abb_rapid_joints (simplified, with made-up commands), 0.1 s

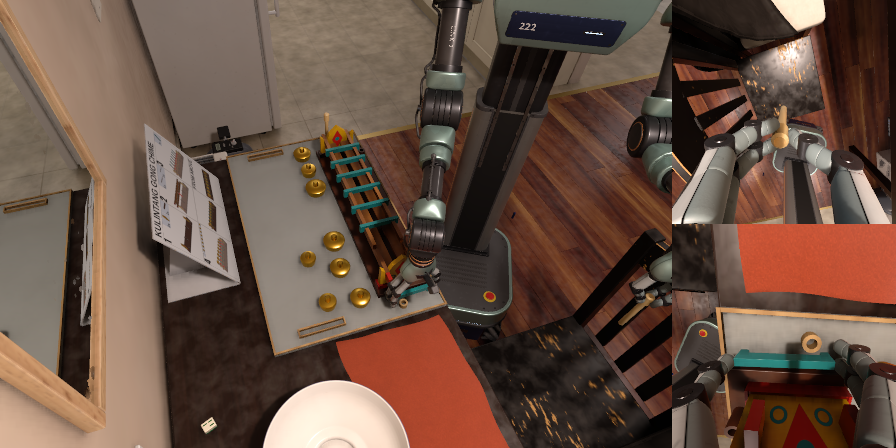R joints 23 -2 50 -2 -74 55, 520 -214 789, 0 0 -100, 60 -80 0, 109, tips 0 -64 146, 12 62 147, -12 63 147. L joints 24 3 82 3 -106 100, 543 260 967, 0 0 -100, 18 -98 0, 6, tips 0 11 145, 12 -13 146, -12 -12 146. Torso joints 875. Base. Camera 1152 -278 1800, -62 -14 -77, -21 98 0
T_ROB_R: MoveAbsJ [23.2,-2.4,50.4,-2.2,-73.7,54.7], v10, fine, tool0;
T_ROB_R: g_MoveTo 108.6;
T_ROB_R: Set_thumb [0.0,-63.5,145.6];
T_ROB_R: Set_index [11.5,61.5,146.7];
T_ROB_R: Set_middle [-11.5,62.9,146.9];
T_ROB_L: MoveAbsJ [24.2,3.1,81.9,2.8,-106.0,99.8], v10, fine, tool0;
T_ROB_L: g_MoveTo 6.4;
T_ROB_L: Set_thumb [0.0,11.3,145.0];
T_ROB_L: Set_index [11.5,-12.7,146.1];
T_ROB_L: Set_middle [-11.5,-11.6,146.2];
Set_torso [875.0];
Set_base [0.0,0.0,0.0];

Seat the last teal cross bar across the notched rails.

T_ROB_R: MoveAbsJ [23.4,-2.4,49.6,-2.1,-73.0,54.7], v40, fine, tool0;
T_ROB_R: g_MoveTo 107.0;
T_ROB_R: Set_thumb [0.0,-59.4,147.5];
T_ROB_R: Set_index [11.5,59.4,148.2];
T_ROB_R: Set_middle [-11.5,60.4,148.2];
T_ROB_L: g_MoveTo 0.0;
T_ROB_L: Set_thumb [0.0,-2.3,139.1];
T_ROB_L: Set_index [11.5,-1.9,142.1];
T_ROB_L: Set_middle [-11.5,0.3,141.2];
Set_base [-0.1,-0.3,0.0];
